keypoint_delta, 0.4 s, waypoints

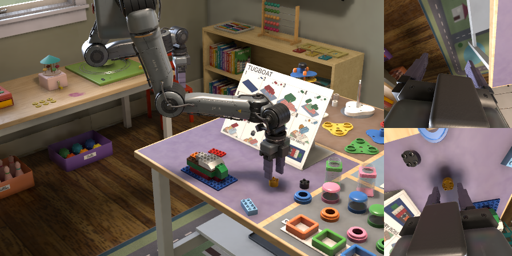R 243 903 1504, 0 100 1, -78 0 -63, 45. L -79 813 2152, 0 100 0, 17 0 -99, 94. Base. Camera 952, -2 44 90, 100 3 0

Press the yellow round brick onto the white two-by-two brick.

R502506499501499499501499499 L500500500499500500499501500 B500500500
